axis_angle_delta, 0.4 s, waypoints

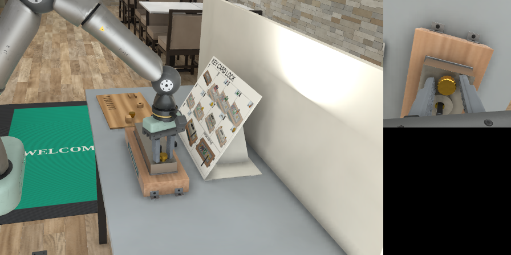R 529 -100 95, 0 1 -100, -94 -34 0, 33. Base. Camera 284 -1063 656, 29 86 -43, 95 -29 6

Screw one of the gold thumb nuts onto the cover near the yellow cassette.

position: 0.0 0.0 0.0; rotation: 0.01 0.01 1.00 51.6
